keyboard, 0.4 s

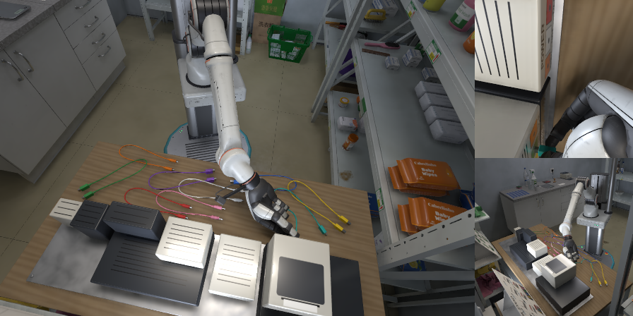R 203 703 210, 76 2 -65, 3 100 7, 0, tips 20 53 176, 23 80 178, 9 64 89, -14 61 79, -31 59 72. Base. Camera 810, 5 82 57, 100 -5 0

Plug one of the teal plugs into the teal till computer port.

> thumb 2 2 -1 index 1 -2 -1
